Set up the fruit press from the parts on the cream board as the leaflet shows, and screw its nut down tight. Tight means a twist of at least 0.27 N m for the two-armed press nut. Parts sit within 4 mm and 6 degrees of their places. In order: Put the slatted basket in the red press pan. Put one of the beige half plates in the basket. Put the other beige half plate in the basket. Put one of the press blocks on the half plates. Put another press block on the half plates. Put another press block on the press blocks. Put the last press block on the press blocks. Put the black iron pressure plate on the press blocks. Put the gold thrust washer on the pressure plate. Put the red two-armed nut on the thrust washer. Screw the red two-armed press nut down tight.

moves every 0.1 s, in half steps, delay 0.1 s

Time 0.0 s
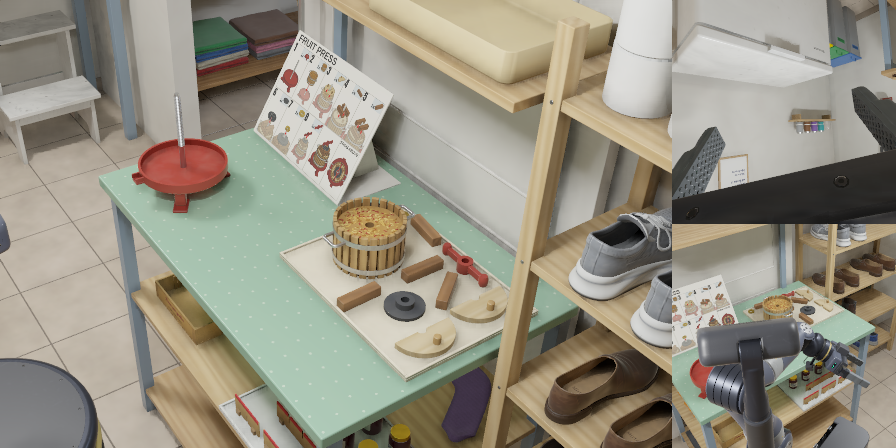C536 R321720583481553417597520491110e261663671

hold
B500498499
B502491497
B504482494
B505474491
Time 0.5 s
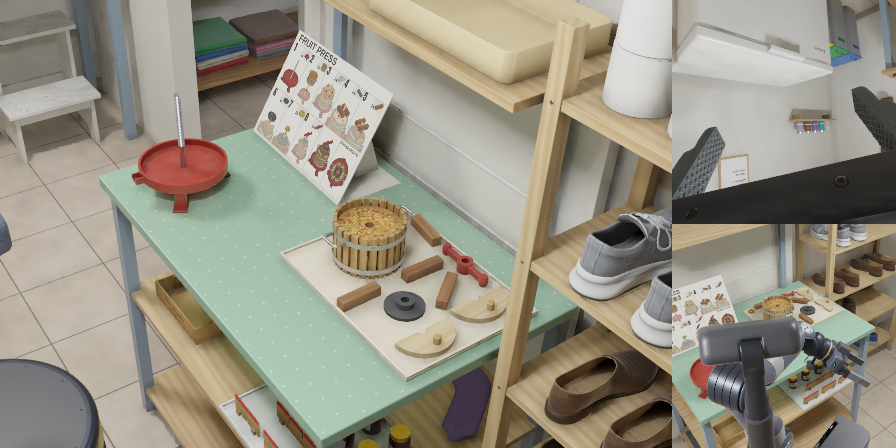C536 R322719582481553417597520490110e263664670

B506466488
B508458485
R504500498 B510452482
B510446480
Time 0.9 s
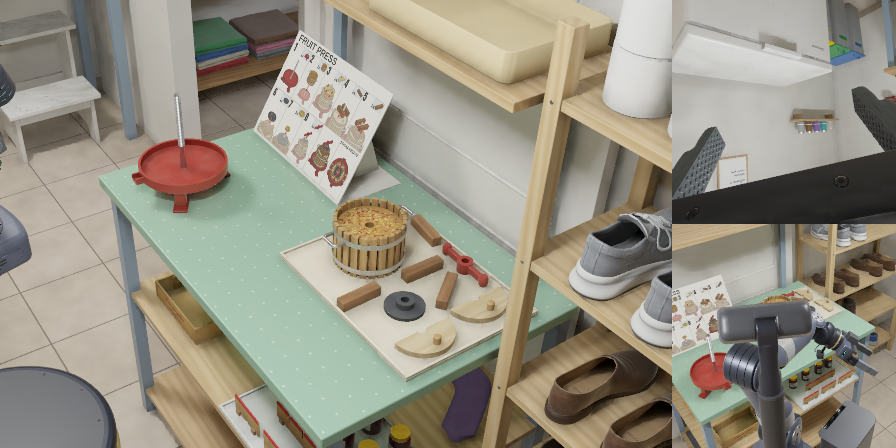C536 R334720572477553418597520486110e277663663

B511442479
B511438478
B512435476
B512433476
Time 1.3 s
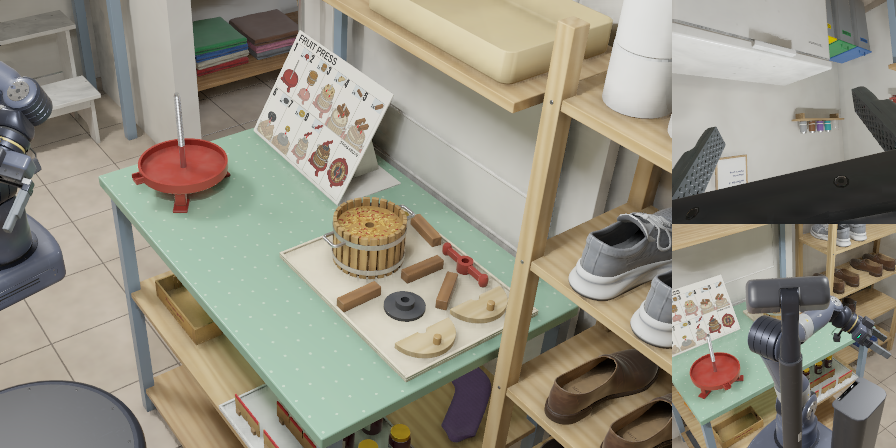C536 R353720555472553420596520480110e300663651

B513432476
B512433476
B512434476
B512437477
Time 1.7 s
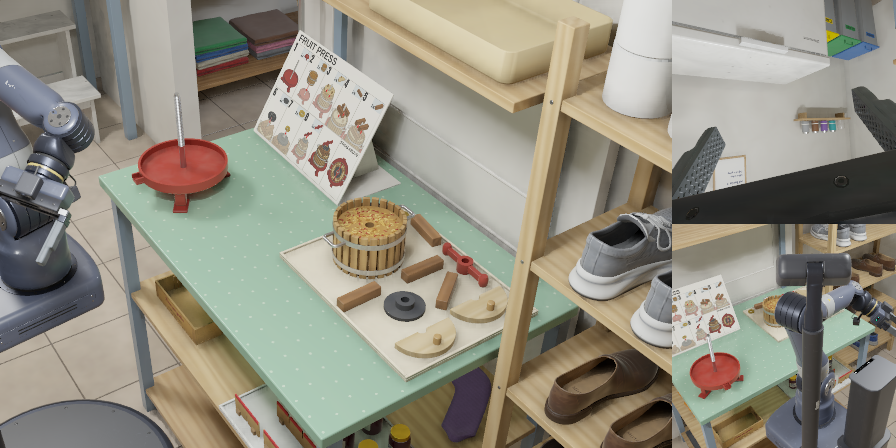C536 R372720534466553422594520473110e327663634

B511441479
B510447481
B509453483
B508459485
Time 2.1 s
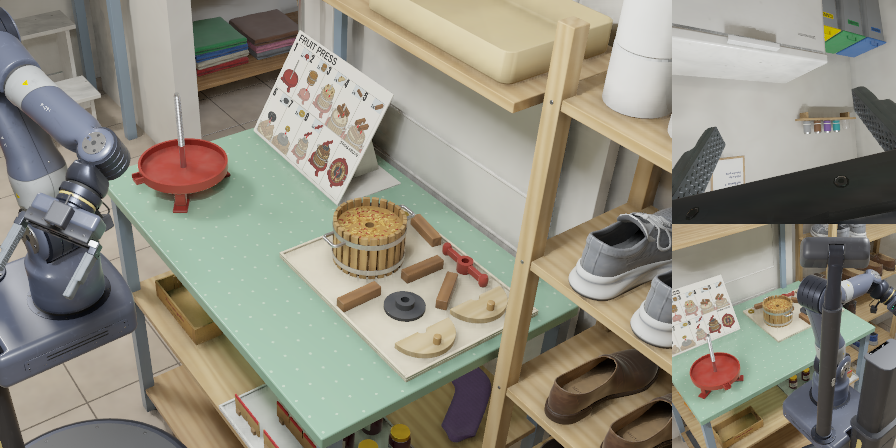C536 R387720516461553424592520467110e349663618

B506466488
B505475491
B504483494
B502492497
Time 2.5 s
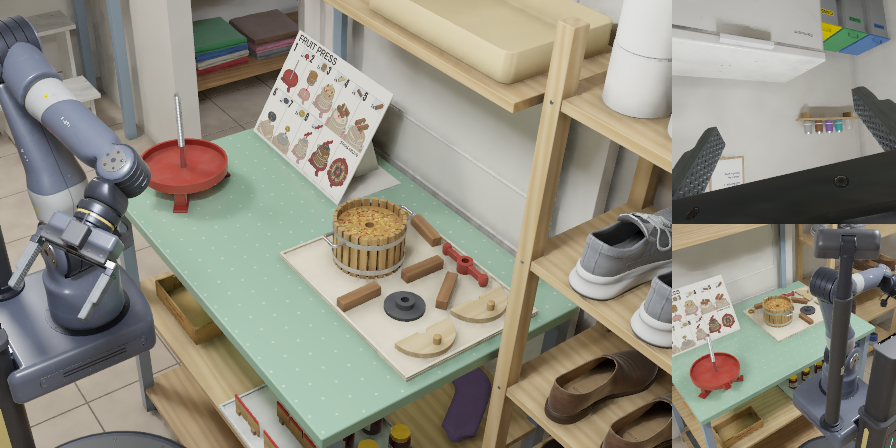C536 R395720505459553426591520464110e361663607

hold
hold
hold
hold
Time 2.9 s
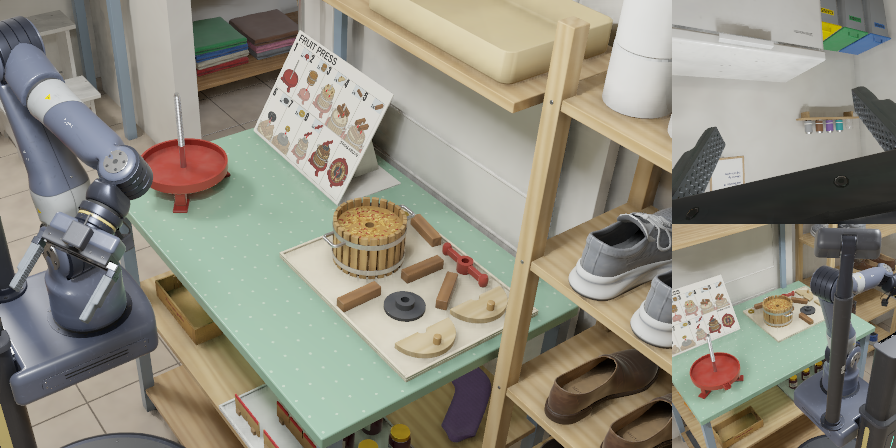C536 R395720505458553426591520463110e363663606

R517514514501504490500
R533530532502510480500
R549542550501518472500
R562550561502524464500
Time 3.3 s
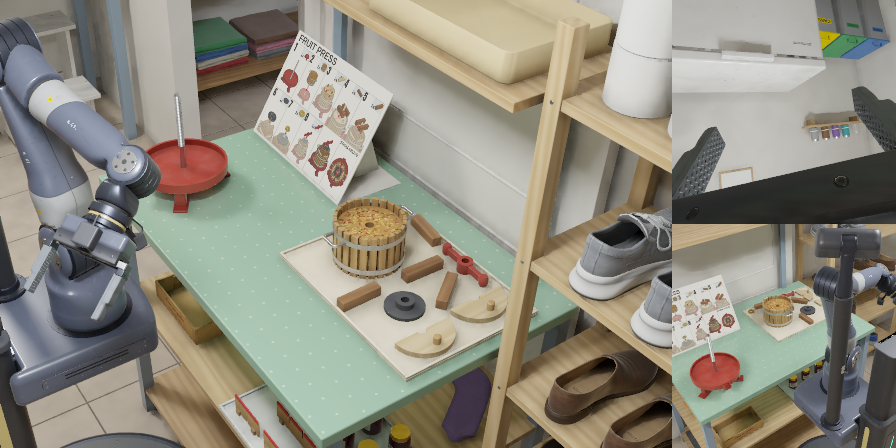C536 R400724510460557428590511459110e362663604

R569552570504526460500
R572550576504530460500
R572546578502532462500
R574542580502532462500
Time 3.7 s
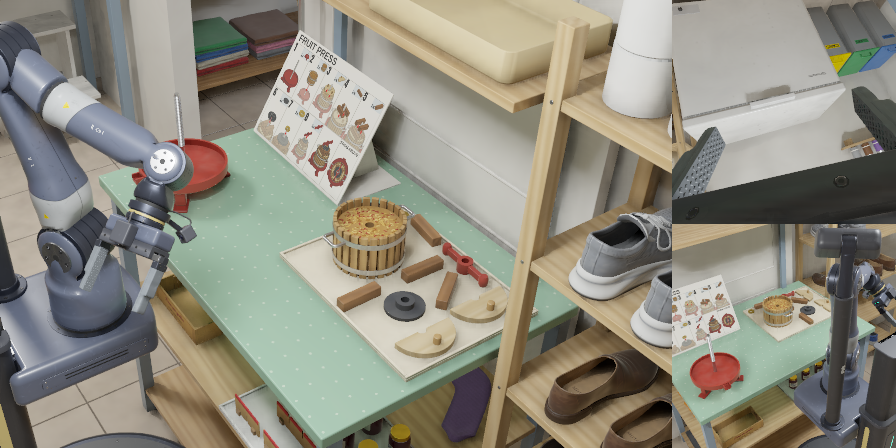C536 R414734526463568437579487440110e364661595

R572538580504532464500
R572536582506532466460
R572534582506534466460
R574532582506534466460
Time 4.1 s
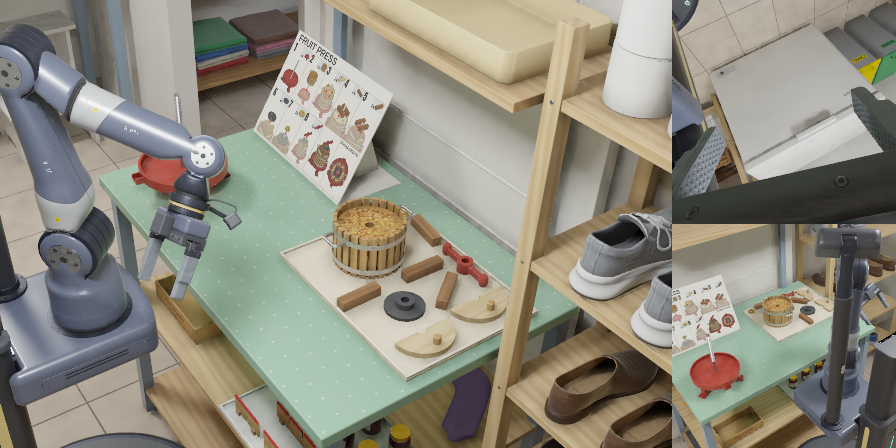C536 R430742543468578446557470423104e372660588

R573532584505534468460
R571532586505534470460
R569532586507534471460
R571532588509536471460
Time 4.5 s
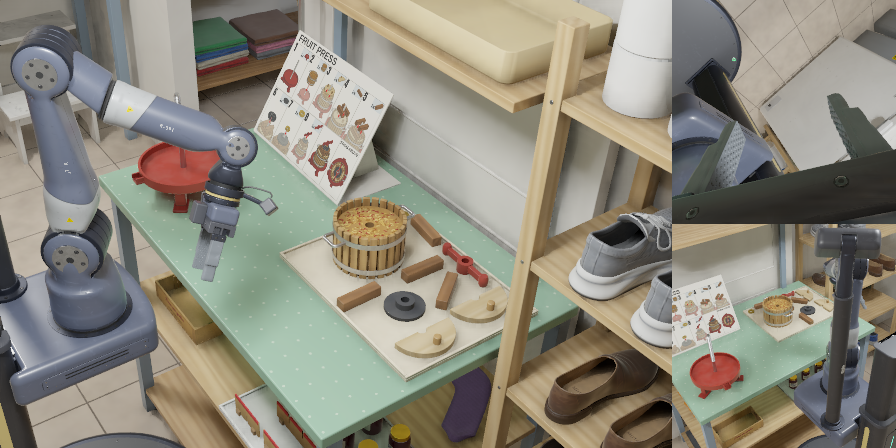C536 R445749562474585455528462412068e384659586

R571532588511536471460
R569532588513536473462
R567532590513536473500
R567534588513536475500
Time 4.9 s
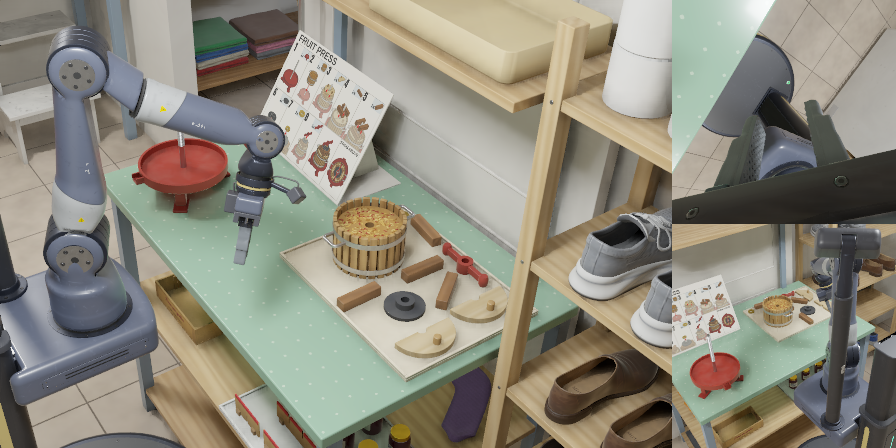C536 R460756581481593467495465406032e397660588

R567534588515538475500
R569534588517540476500
R569534590519540476500
R569532588520540478500
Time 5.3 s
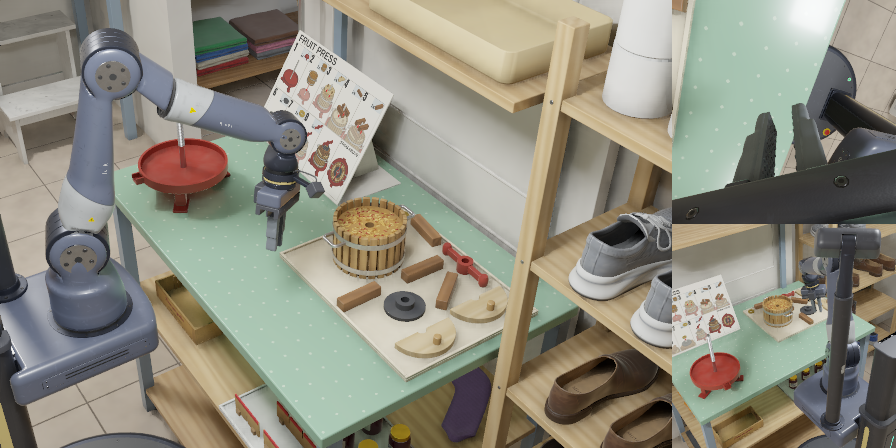C536 R474764601490598480463478410017e408663592

R571532588522542478500
R571532586524544478500
R571532584524546478500
R570528580524544480500
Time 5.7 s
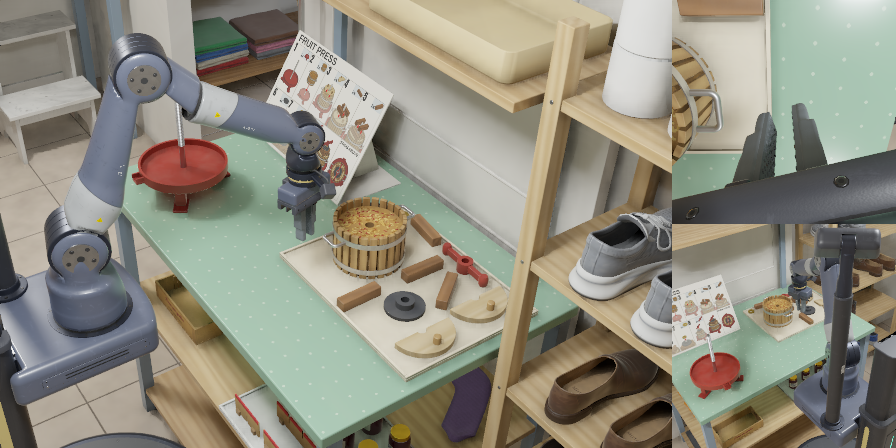C536 R489771620502600497434499425017e419667597

R560522563522536484500
R544514543517526488500
R522506520511514493500
R508500505
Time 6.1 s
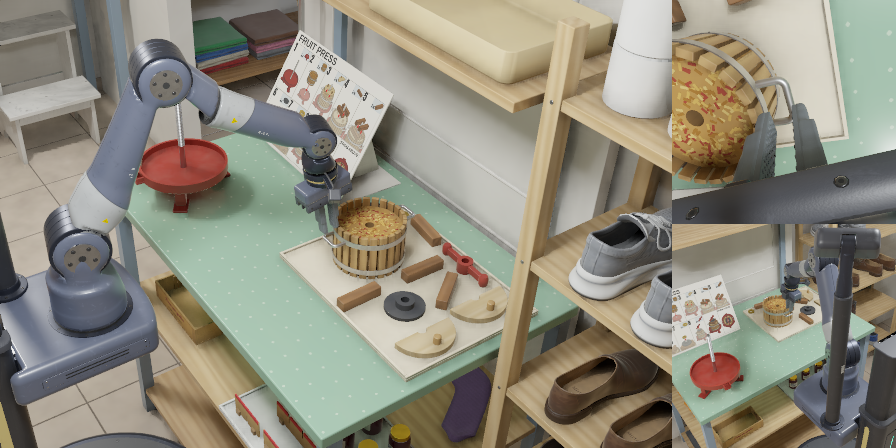C536 R500776632512599508418515444017e426672602

hold
R500498498500500498500
hold
hold
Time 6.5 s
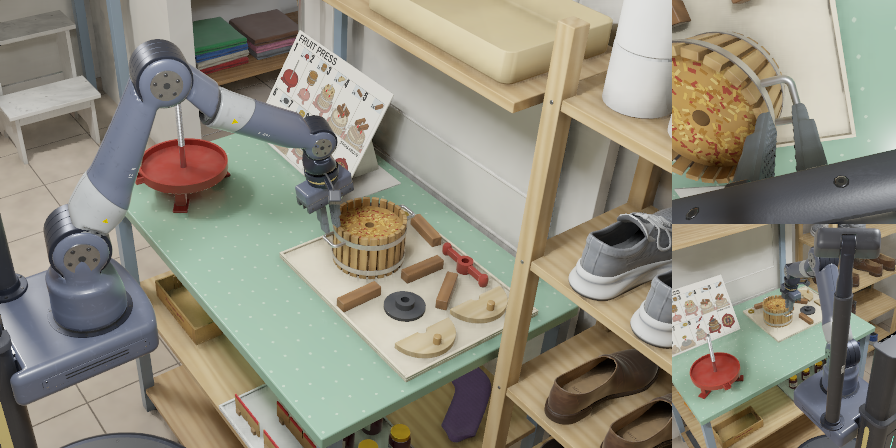C536 R500776632513599509418515445017e426672602

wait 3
R498498498
hold
hold
R500500498
hold
R496504496
R489514493
R487522493500502500500
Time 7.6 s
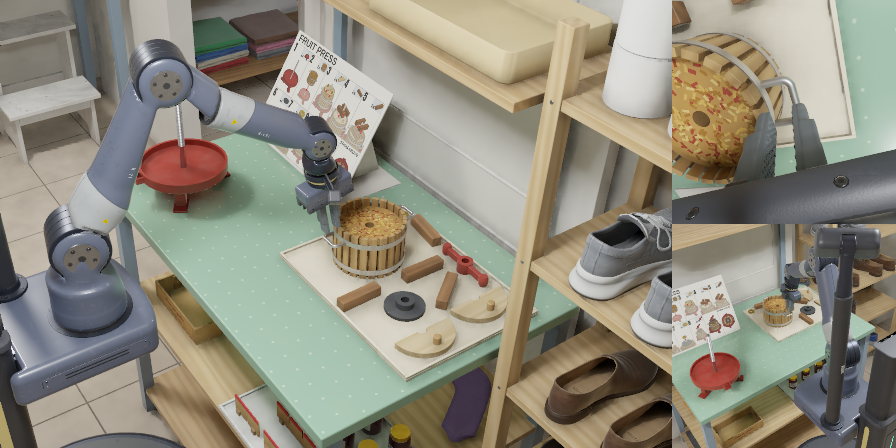C536 R500777632513599509418516445017e426672602

R490528495
R498528498
R500528500
R502528500
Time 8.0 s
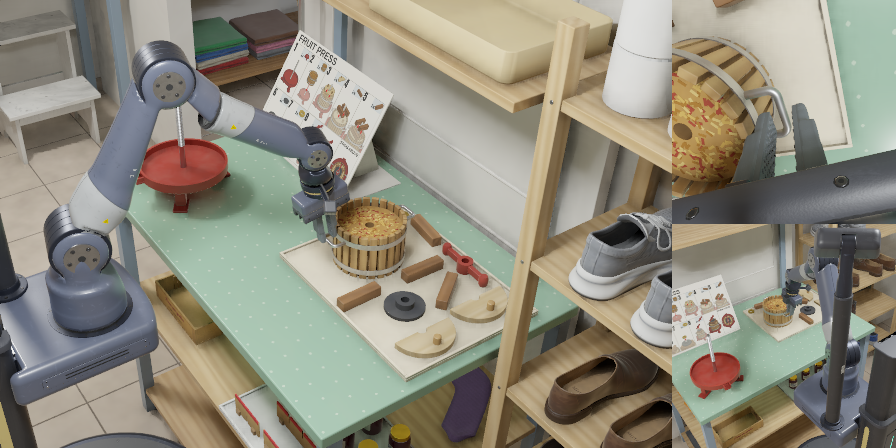C536 R499782631513599509418515445017e428673602

R502528500
R504526502500500502500
R502528502
R502532502
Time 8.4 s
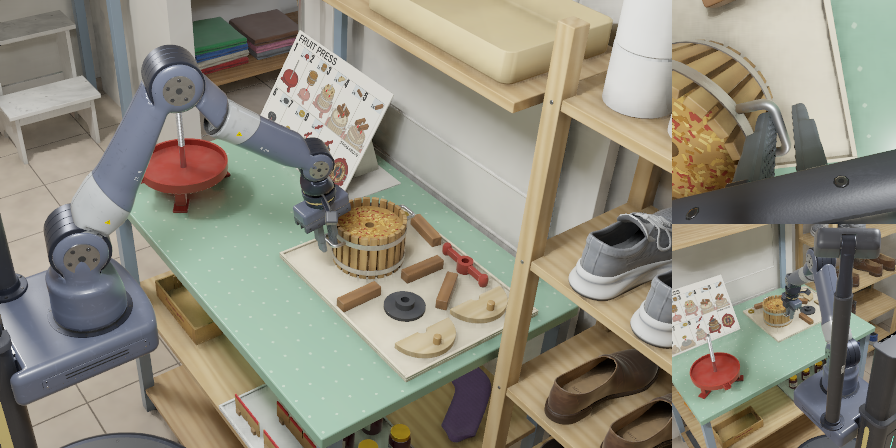C536 R499789631512599508418515445017e432675604

R502534500498500500500
R504530500498500502500
R504526500
R502518500
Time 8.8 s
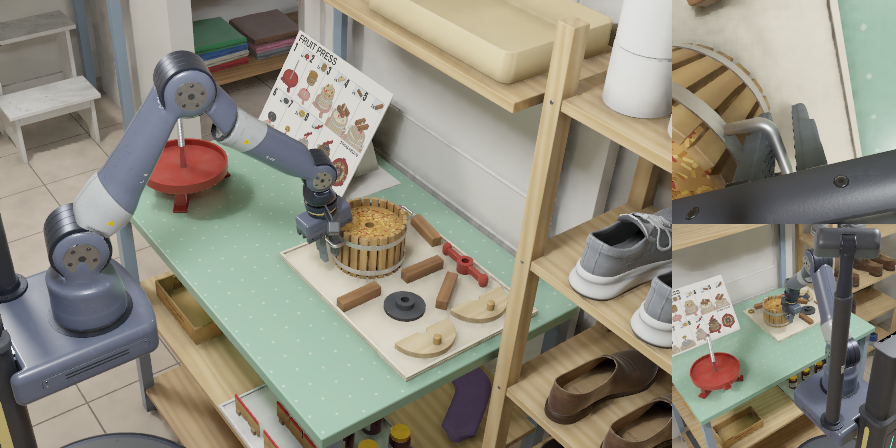C536 R500796632511599507417513445017e436679605

R500510500
R498502500500500500483
R498500500
hold
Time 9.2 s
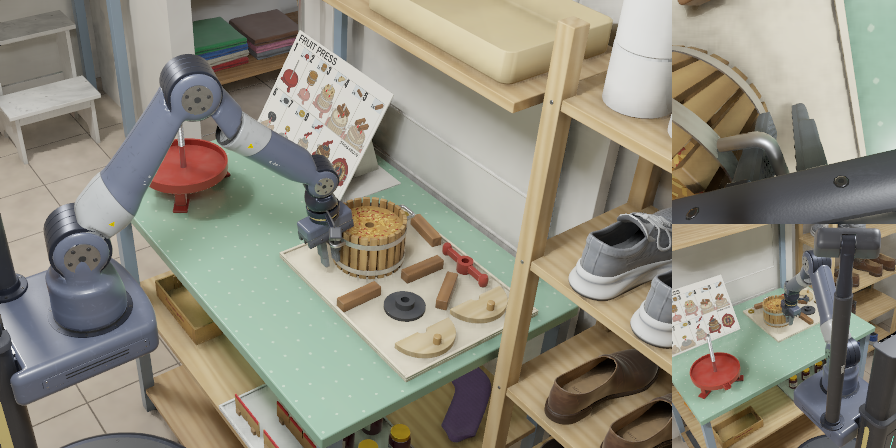C536 R500799632511599507417513445017e438681606

hold
hold
hold
R500498500505502494500
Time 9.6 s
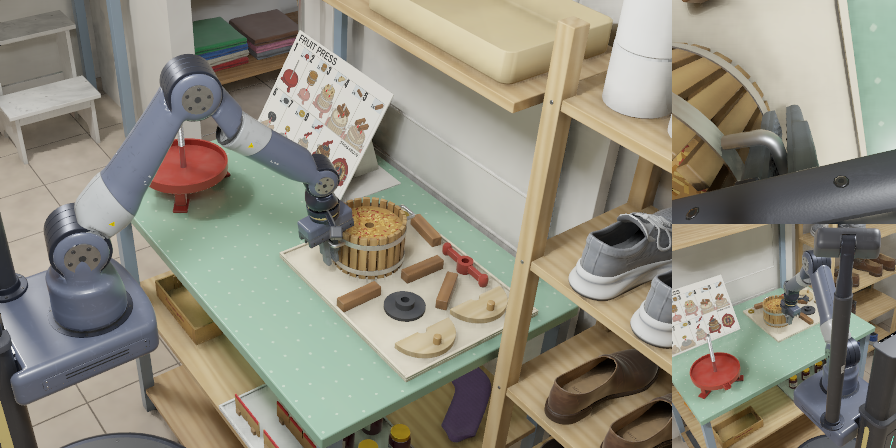C536 R501799632511599507418513444008e438681606

R504494500509502487500
R506492503510502485500
R506486501510502485500
R504472500
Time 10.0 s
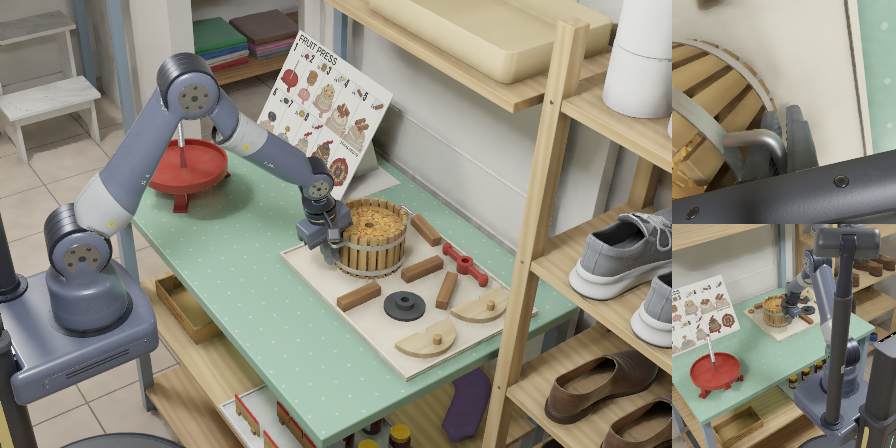C536 R501799633517598512419521445008e436679605

R504452502
R501430510509496489500
R490408515509490487500
R475402523507480487500
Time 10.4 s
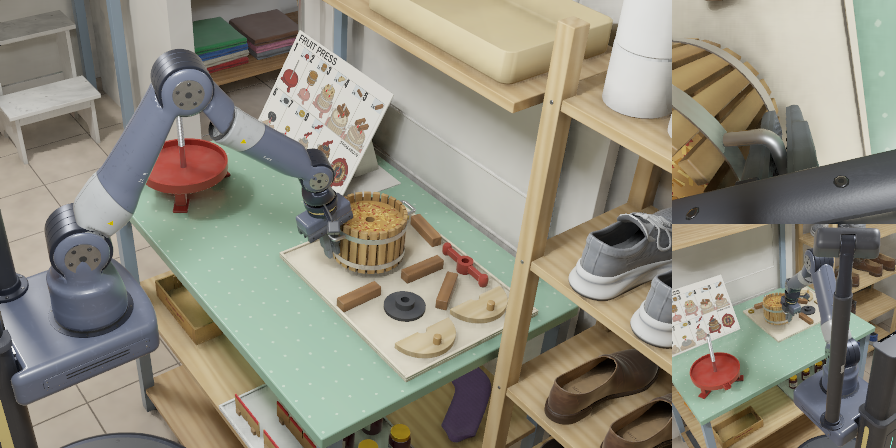C536 R501792633516598512419520445008e433677604

R468406533507472489500
R462416536507466491500
R462418538507466491500
R458424538509466491500
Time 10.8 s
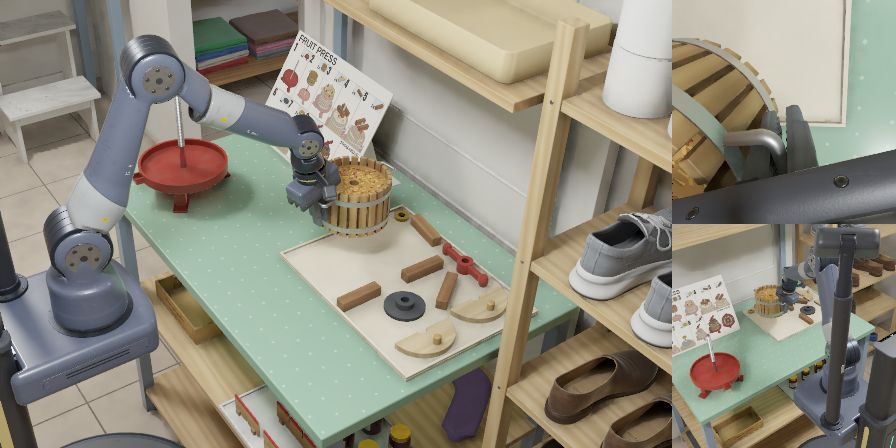C536 R494775639514598516433521429008e421669602

R455424541509466491500
R451426543509466493500
R449428545511466493500
R446430549511466495500
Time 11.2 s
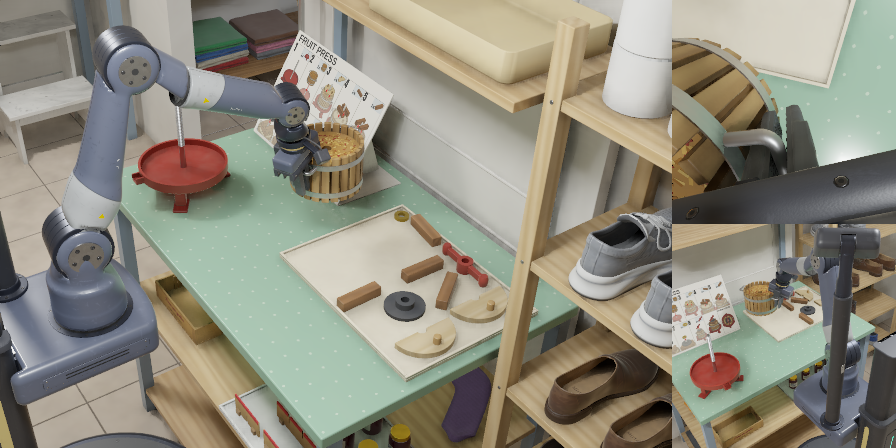C536 R484761648510598519454521414008e411665601

R445430548511466495500
R442432550513464495500
R438432552513464495500
R436436553512466497500
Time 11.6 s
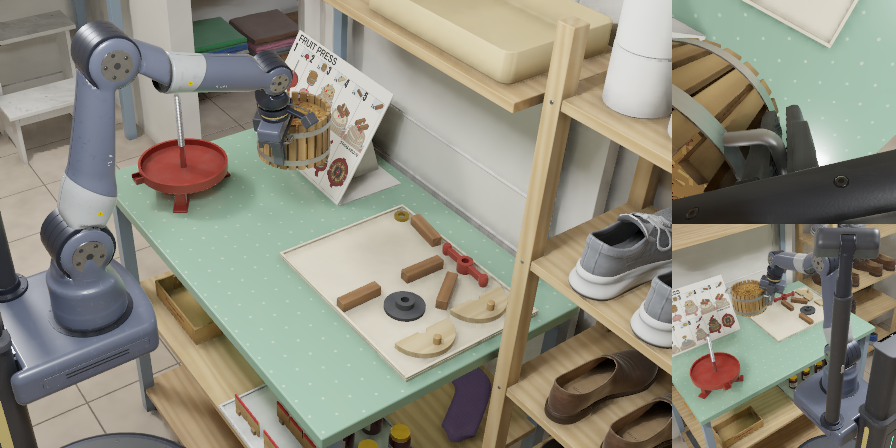C536 R472749658504598521480521404008e403662600

R432438555512466499500
R432442555512466499500
R428444557512466499500
R425450558514466501500
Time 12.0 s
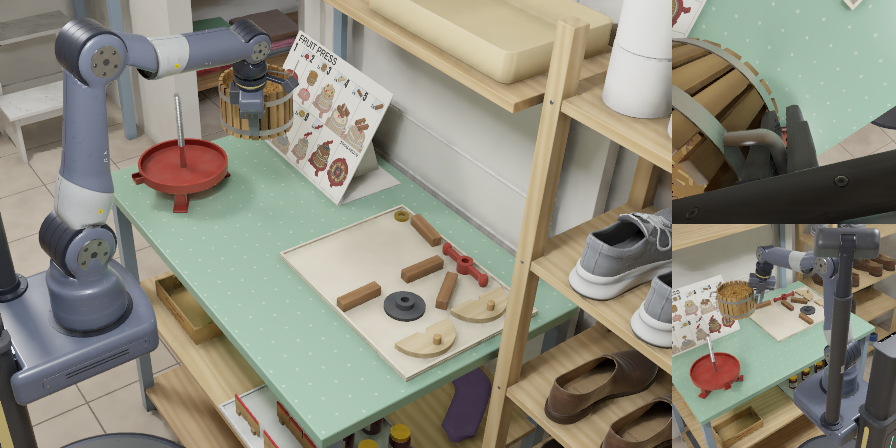C536 R457738669498598521507521402008e398661600

R421456562514464503500
R419464564512464503500
R419474564512466503500
R420484566514470503500
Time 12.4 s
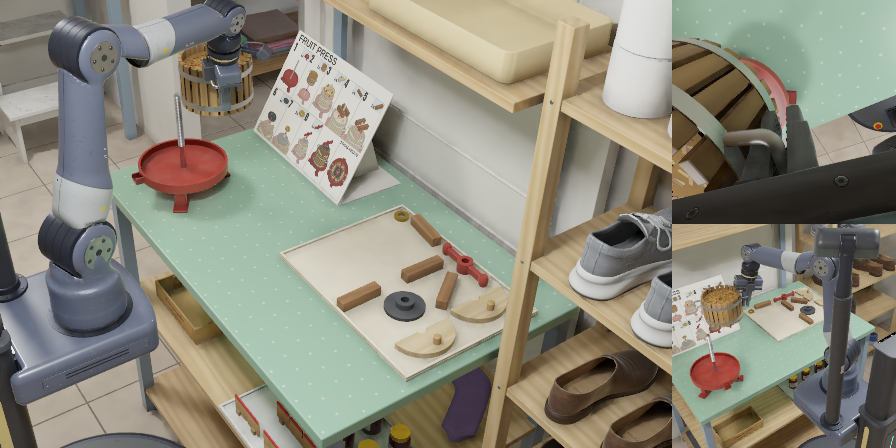C536 R440731682492598519533520408008e395661603

R423494564513472505500
R438498554511482507500
R458498536511492507500
R480494518
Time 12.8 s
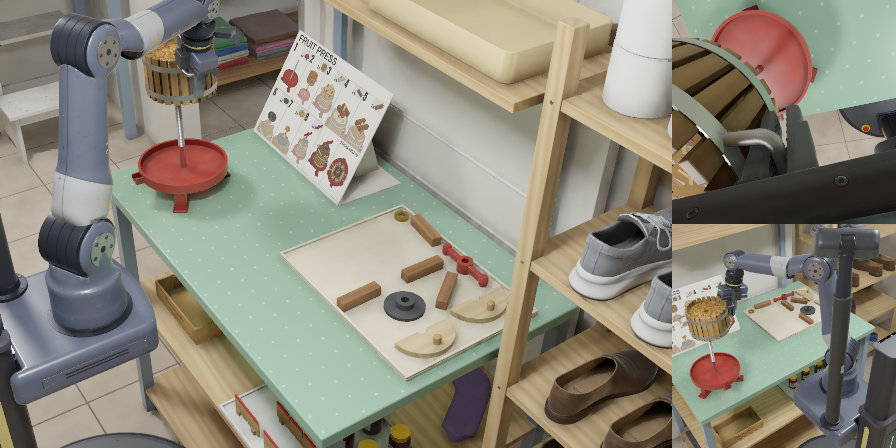C536 R425732695489598517551520417008e394663609

hold
R498486500
hold
R498488500513500507500
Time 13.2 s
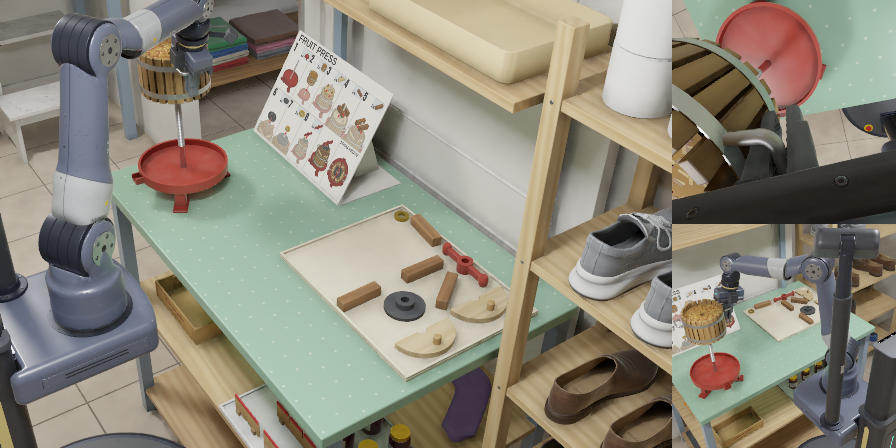C536 R422733698488598518552521417008e394663610

R498490496515498508500
R499492492513496505500
R499492490512496503500
R499494492512496505500
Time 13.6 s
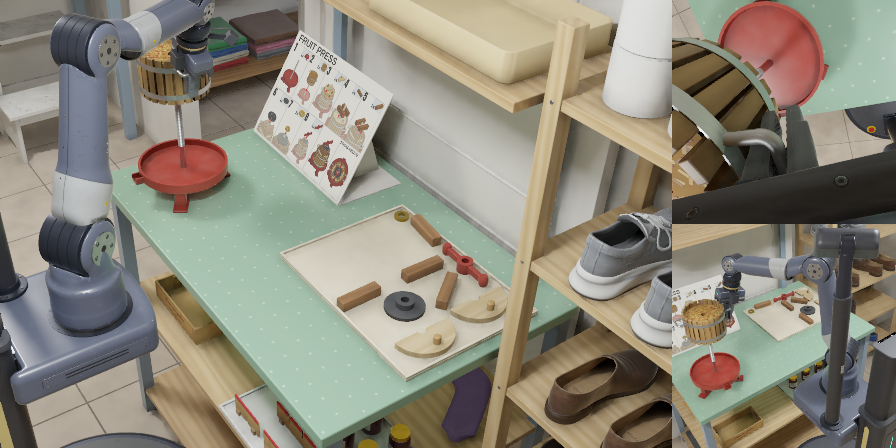C536 R422733697488597520553523419008e394663609

R499496494513498507500
R498498498
R498496498
R498498498
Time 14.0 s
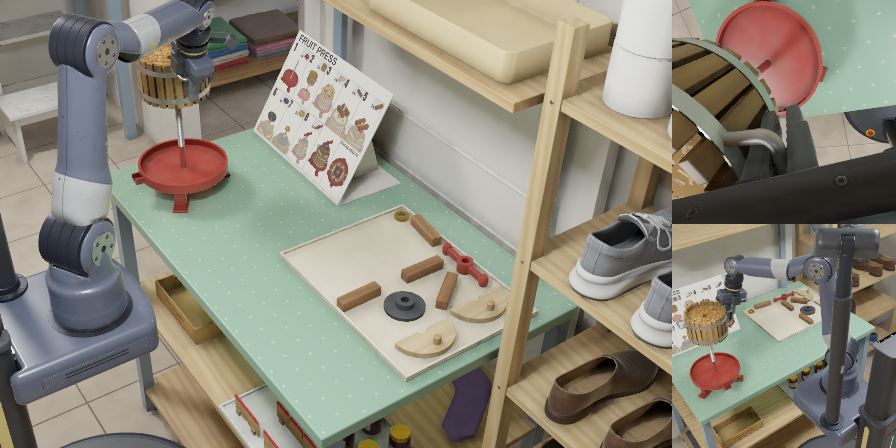C536 R423735696488597521554524420008e394662608

R498496498511500507500
R498496498
R498496498
R498498498
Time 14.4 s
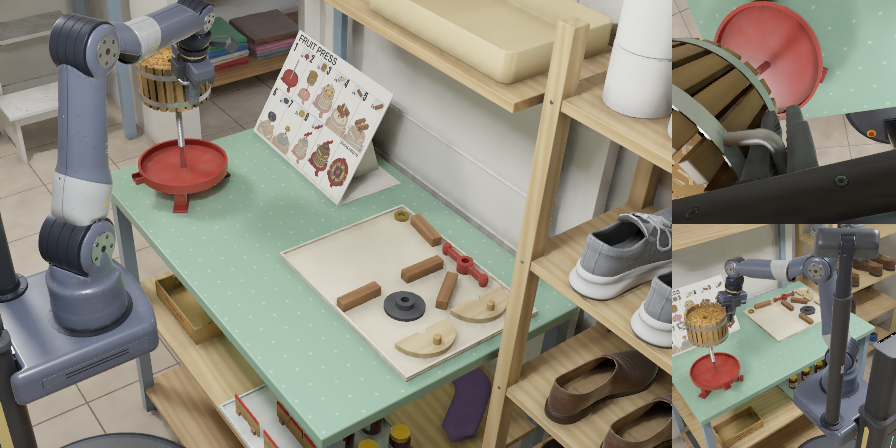C536 R423737696488597522554525420008e394663608

R498494498509498507500
hold
R496486498
hold
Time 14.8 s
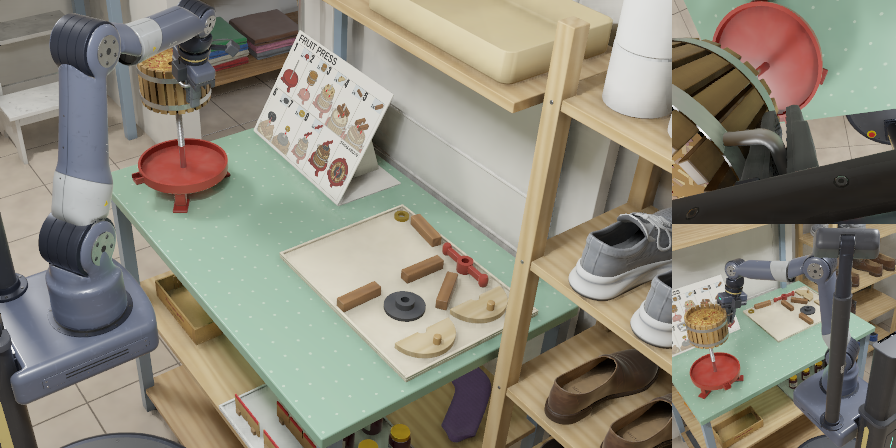C536 R423739696487597521554525420008e394663609

R496490498
R498506498
R498526498511498507500
R498548498511500509500
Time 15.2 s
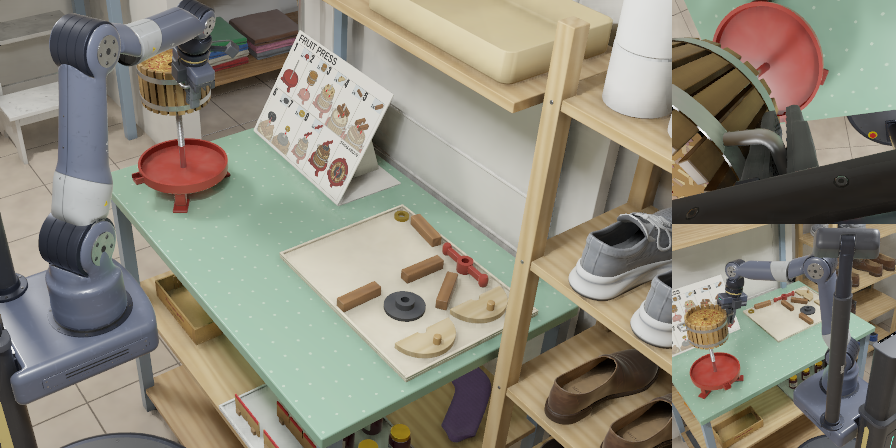C536 R423740696487597522554525420008e394663609

R498564498511500509500
R498570498511498507500
R496570498
R496566496
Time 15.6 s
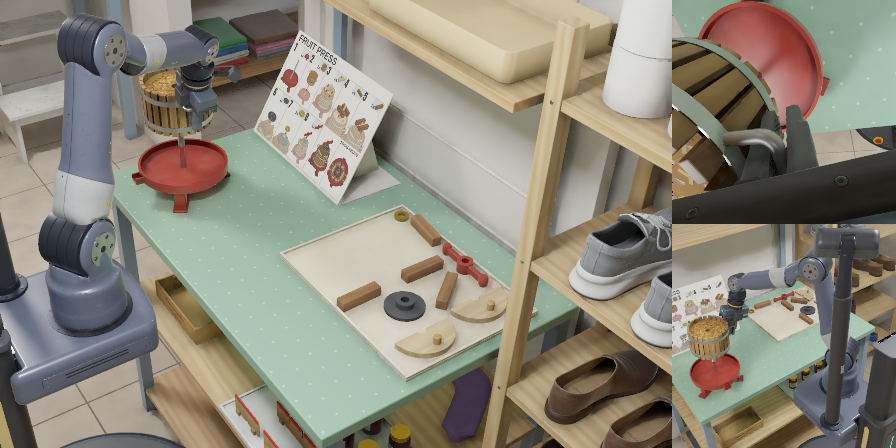C536 R423756697486596524553527420008e396664613

R499566494
R499566494
R499562494
R498550496
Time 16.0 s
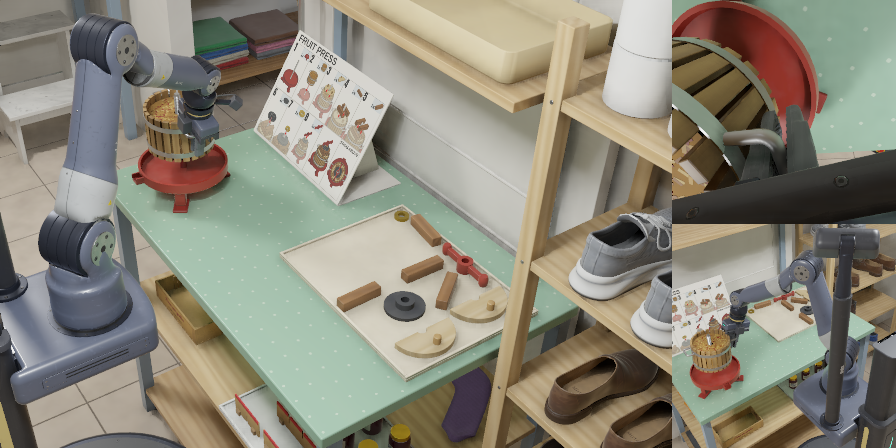C536 R423773697486596524553527420008e400667620

R497538494507498507500
R499524494506498505500
R499514494502498500500
R501504490492498495500
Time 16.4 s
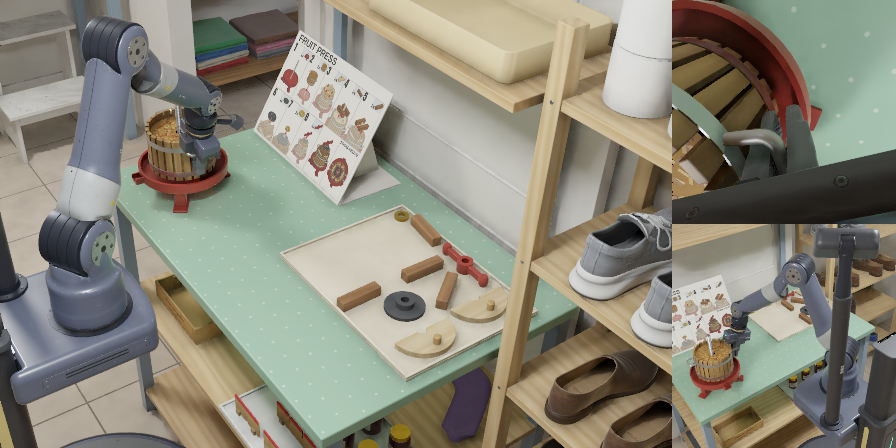C536 R423785696488597520554524419008e403671627

R503498486487498493500
R503498486489498491500
hold
R501496492
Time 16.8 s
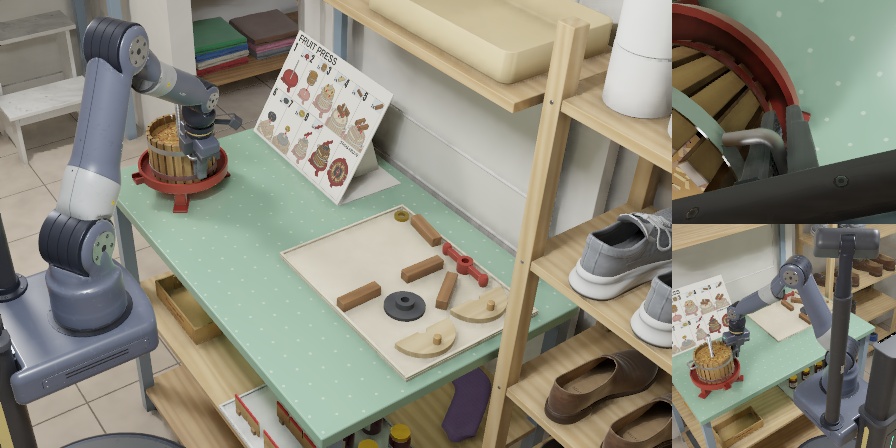C536 R424786695492599513554515417008e402672628

R501496492498498498500
hold
hold
R499504494491498493510
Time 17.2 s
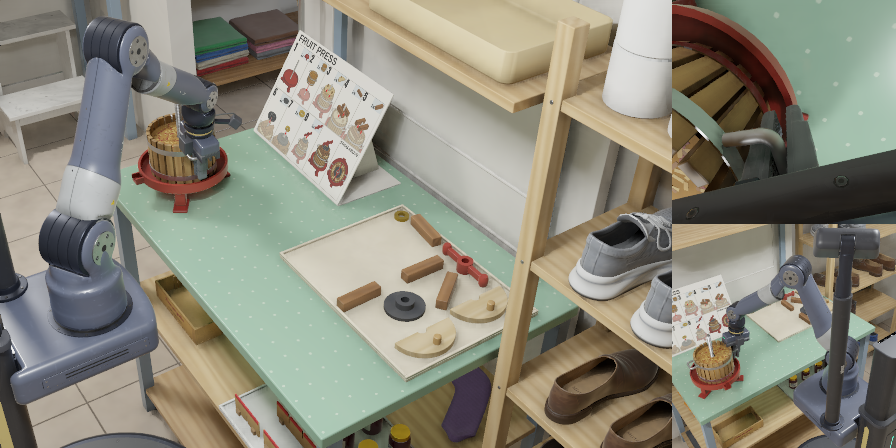C536 R424786695493599512554514417008e402672629

R499502492493498493508
hold
R498498496
R500484496
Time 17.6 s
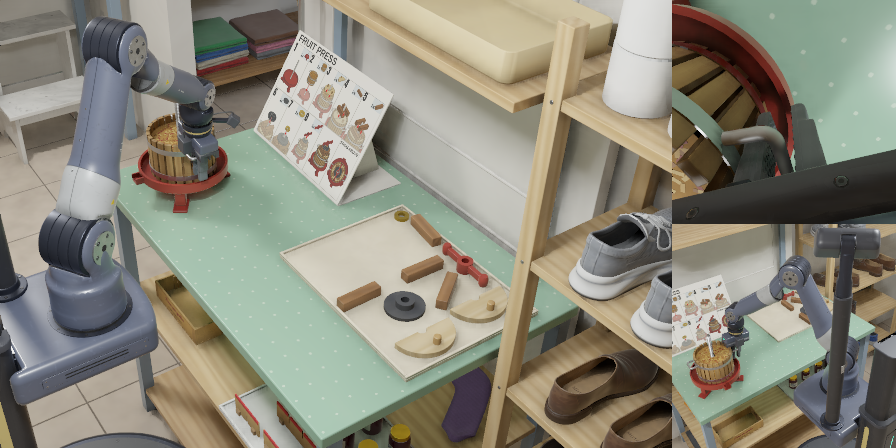C536 R424786694496599509555510417016e402672629

R501464492502500502500
R503452490504500502500
R503448490504500502500
R503442492
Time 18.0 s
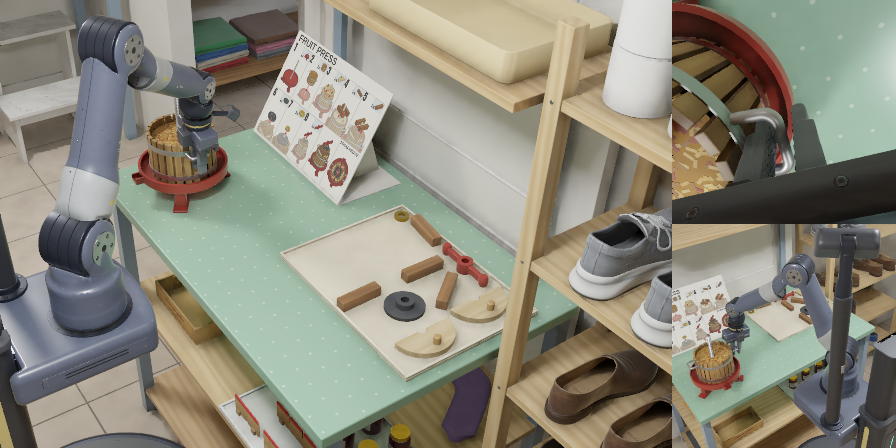C536 R424780694495599511555512418016e400670625

R503438492502500502500
R507434487
R518436480
R540444466502500498500
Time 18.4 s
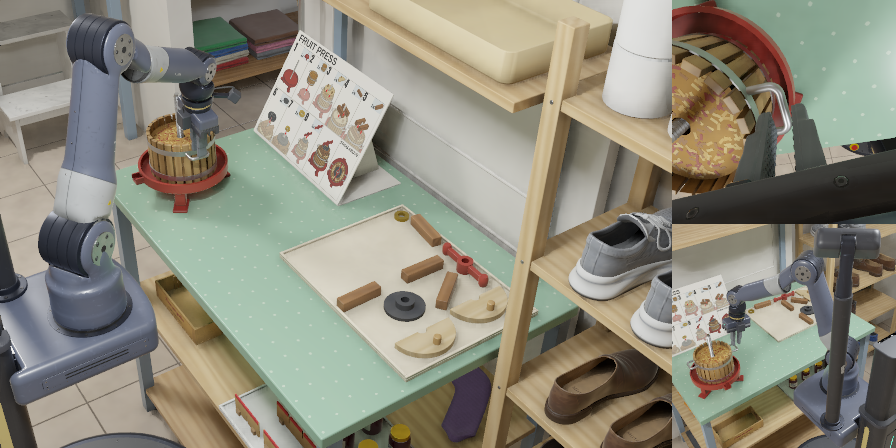C536 R425767692493599512555514418016e398666618

R565458453502502496500
R583476441503504494500
R591490435503504492500
R591502437503506488500
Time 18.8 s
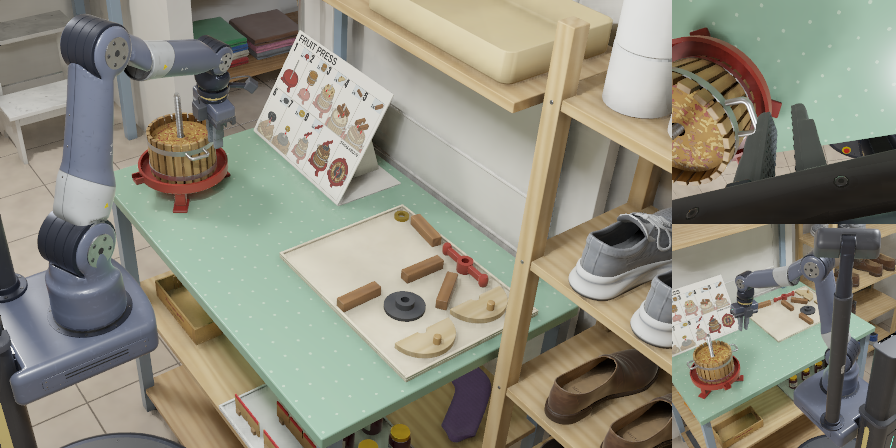C536 R440757681496599515554514417016e399663608

R595508436503506488500
R595512436503506488500
R593516438503508486520
R591518439503508486500
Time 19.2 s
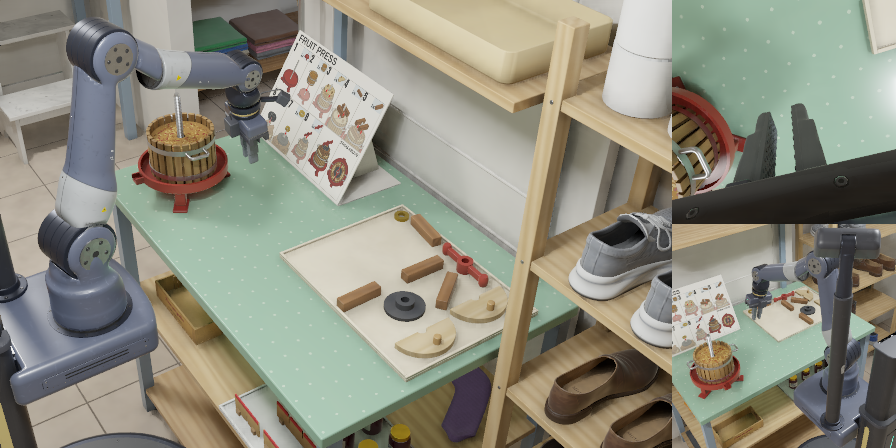C536 R461759668505598518551513415016e404663604

R595520438503508486500
R595522438504508484500
R593522438502506484500
R593524438502506484500
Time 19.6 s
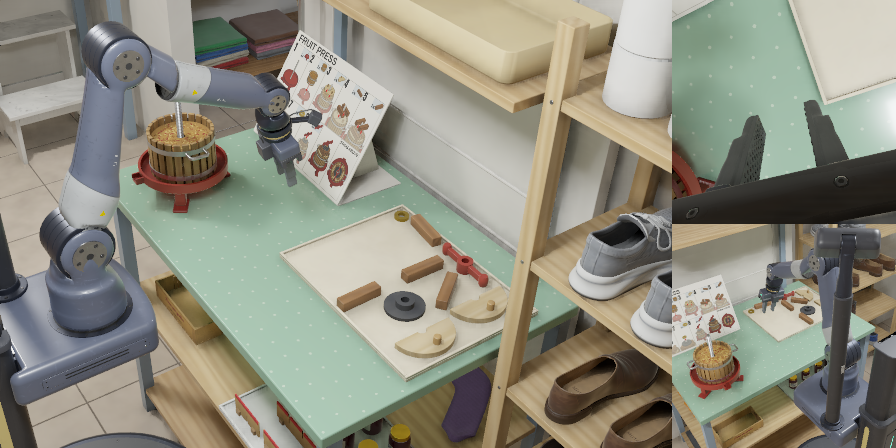C536 R479763656515597520548511413036e409665603

R593524440504508484500
R593524440504508484500
R593524440504508484500
R593526440504510484500
